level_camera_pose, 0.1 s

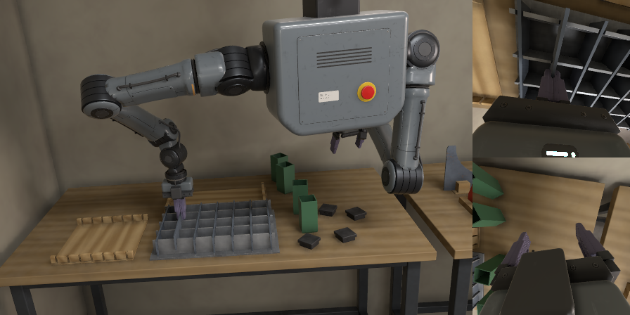R 362 573 1604, -11 90 42, 95 -2 31, 94. L -233 678 1351, 0 100 0, 100 0 -2, 5. Base. Camera 742, -3 34 94, 100 8 0
R591643651489590542595498531094 L442669588500600500600500498005 B500500500

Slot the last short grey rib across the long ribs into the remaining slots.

L442672588500600500600500498000
